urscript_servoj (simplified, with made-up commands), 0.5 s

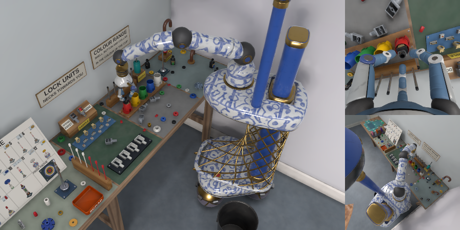R joints -35 62 -24 64 25 59 -19, 615 229 127, 0 0 -100, 88 48 0, 36, tips 0 -26 146, 23 13 146, -22 13 146. Torso joints 583. Base. Camera -87 1408 1376, 24 -65 -72, -94 -34 0
servoj([-0.6056, 1.0752, -0.4253, 1.1125, 0.4375, 1.0345, -0.3349])
rq_move(191)
set_thumb([0.000, -0.026, 0.146])
set_index([0.023, 0.013, 0.146])
set_middle([-0.022, 0.013, 0.146])
set_torso([0.583])
set_base([0.000, 0.000, 0.0000])

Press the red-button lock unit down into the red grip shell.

servoj([-0.6056, 1.0699, -0.4261, 1.1111, 0.4355, 1.0424, -0.3333])
rq_move(206)
set_thumb([0.000, -0.022, 0.146])
set_index([0.019, 0.011, 0.146])
set_middle([-0.018, 0.011, 0.146])
set_base([0.000, 0.000, 0.0002])
